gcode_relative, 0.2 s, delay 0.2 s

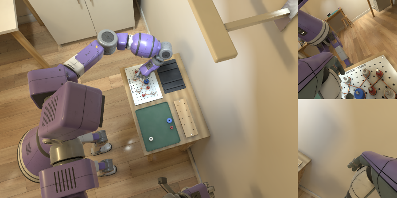R 473 -339 402, 0 0 -100, 100 0 0, 96, tips 15 -12 123, 21 106 124, 4 106 125, -13 107 122. L 472 289 98, -1 -2 -100, 97 23 -2, 31, tips 16 -15 107, 16 -79 108, 6 -44 74, -10 -40 66. Base. Camera 333 -258 1298, 9 32 -94, 96 -27 0

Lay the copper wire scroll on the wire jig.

T2 G91 G1 X1.5 Y3.6 Z4.3 A0.3 B-0.1 C7.6 S31.1
